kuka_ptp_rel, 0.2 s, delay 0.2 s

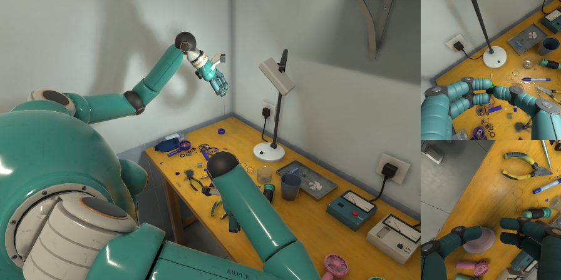R joints 59 52 -49 133 53 -97 41, 397 -131 122, 30 9 -95, 74 61 29, 24, tips 0 -21 129, 12 20 130, -12 20 130. L joints 69 44 -9 96 52 -102 85, 622 234 326, 54 -19 -82, -57 -80 -19, 3, tips 0 12 129, 12 -8 130, -12 -8 130. Torso joints 456. Camera 81 -499 690, 45 71 -54, 83 -56 -5

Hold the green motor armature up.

R: PTP_REL {A1 -0.07, A2 -0.04, A3 -0.08, A4 -0.03, A5 -0.06, A6 0.03, A7 0.01}
R: GRIP(24.1)
L: PTP_REL {A1 -0.15, A2 4.22, A3 -3.13, A4 5.28, A5 10.12, A6 2.47, A7 8.11}
L: GRIP(0.0)
